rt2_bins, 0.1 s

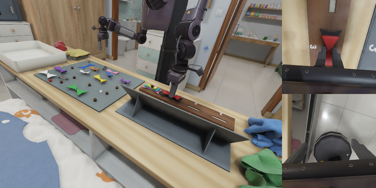R 442 -110 835, 0 0 -100, -26 -96 0, 110. L -28 577 826, 0 0 -100, 59 81 0, 14. Base. Camera 184 1130 1157, -9 -84 -53, -99 3 12

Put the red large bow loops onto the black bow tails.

0 128 128 128 128 128 128 0 127 128 127 128 128 128 235 128 128 128
